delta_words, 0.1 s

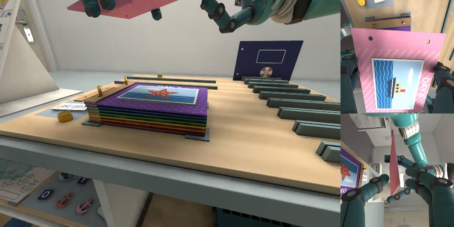R 60 -83 259, -88 1 -47, -1 -100 0, 28, tips 0 -23 145, 12 22 147, -12 22 146. L -53 -56 250, 22 98 2, 36 -10 93, 124, tips 0 73 147, 12 -68 147, -12 -68 146. Base. Head 13 25. Camera 897, 0 42 91, 100 0 0

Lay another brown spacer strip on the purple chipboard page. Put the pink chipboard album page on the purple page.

R right 20 up 4 away 9 open 1t500499500i500500500m500500500 L right 1 tipaway 0 close 15t500490504i500508502m500508503 B500500500
